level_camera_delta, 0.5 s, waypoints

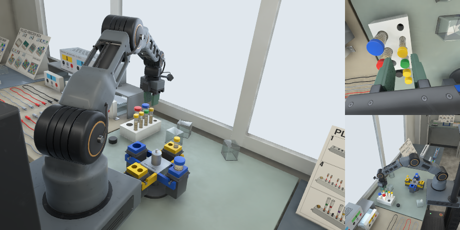R -54 430 1028, 0 100 0, 80 0 -60, 31. Base. Camera 591, 4 43 90, 100 -9 0

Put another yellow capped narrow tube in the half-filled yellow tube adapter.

R505530507500500500494 B500500500
